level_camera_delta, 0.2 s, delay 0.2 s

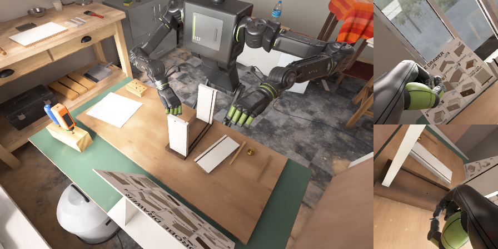R -50 683 677, -1 100 -7, 63 -5 -78, 0, tips 18 35 106, 19 53 108, 6 45 65, -10 42 58, -22 41 52. L 149 492 435, -39 87 -31, 68 50 54, 0, tips 35 -65 102, 21 -42 64, 6 -40 64, -10 -38 58, -22 -37 54. Base. Camera 1594, 1 74 67, 100 -1 0

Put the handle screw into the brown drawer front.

R561507437497489501500t501504499i500497498m500500500r500500500l500500500 L500500500500500500500t500500500i500500500m500500500r500500500l500500500 B500500500
